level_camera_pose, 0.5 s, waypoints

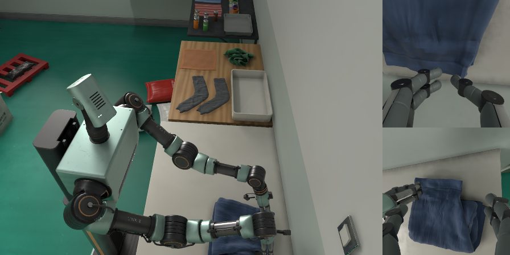R 311 1122 448, 28 93 23, -9 27 -96, 125, tips 0 -72 146, 12 70 146, -12 70 147. L 365 1245 597, 35 90 -26, 24 18 95, 13, tips 0 16 145, 12 -15 147, -12 -15 147. Base. Camera 1336, 1 74 67, 100 -1 0
R578781362528593523491527404125t500500500i500500500m500500500 L591811399535590474524518595013t500500500i500500500m500500500 B500500500

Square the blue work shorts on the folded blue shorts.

L593815398536590476523516596014
